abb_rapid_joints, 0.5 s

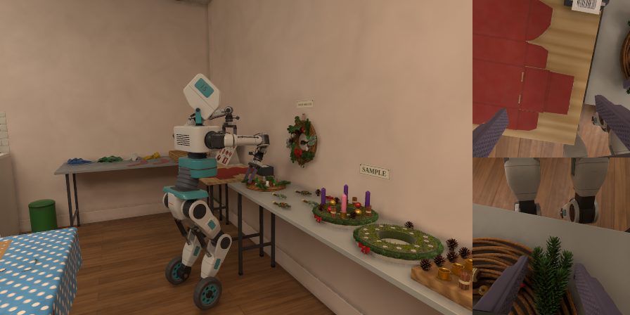R joints 88 20 -109 71 -58 85 59, 420 -92 41, -48 13 -87, 26 97 0, 68. L joints 118 36 -95 84 -68 103 -130, 484 194 316, 0 0 -100, 0 -100 0, 128. Torso joints 294. Base. Camera -1055 -1729 535, 63 76 -14, 77 -64 -2
T_ROB_R: MoveAbsJ [88.3,20.1,-109.4,71.0,-57.9,84.8,59.3], vmax, fine, tool0;
T_ROB_R: g_MoveTo 67.8;
T_ROB_L: MoveAbsJ [117.7,35.7,-95.0,84.4,-68.4,103.2,-129.7], vmax, fine, tool0;
T_ROB_L: g_MoveTo 128.0;
Set_torso [293.8];
Set_base [0.0,0.0,0.0];

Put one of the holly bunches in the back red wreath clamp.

T_ROB_R: MoveAbsJ [93.6,23.0,-107.7,70.1,-57.1,93.9,52.5], vmax, fine, tool0;
Set_base [-0.1,0.0,0.0];
